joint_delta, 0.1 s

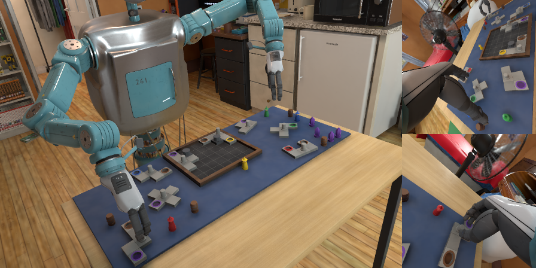R joints 74 39 -52 67 45 -65 28, 700 -341 838, 0 0 -100, 99 -11 0, 24, tips 15 27 124, 24 66 125, 6 66 125. L joints -25 112 28 116 101 -35 -2, 498 307 917, 0 0 -100, -80 60 0, 96, tips 15 12 123, 21 -106 124, 4 -106 125. Torso joints 214. Base. Camera 1234 -482 1341, -74 47 -48, 58 81 -11

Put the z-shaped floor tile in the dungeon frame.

R485496498491493521501501t500500500i500500500m500500500 L502499500501500499500500t500500500i500500500m500500500
